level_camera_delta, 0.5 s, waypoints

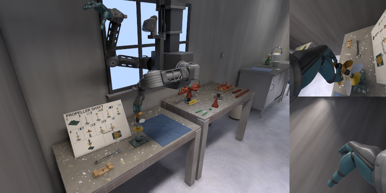R -259 -85 925, -31 58 -76, -33 -81 -48, 96, tips 15 -12 123, 21 106 124, 4 106 125, -13 107 122. L -75 573 1091, 0 100 1, 32 0 95, 12, tips 18 -28 106, 18 -66 108, 6 -44 74, -10 -41 66. Base. Camera 851, -1 37 93, 100 3 0

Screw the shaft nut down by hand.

R500500500 L499501499500498500496t500499499i500506499m500500500r500500500 B500500500
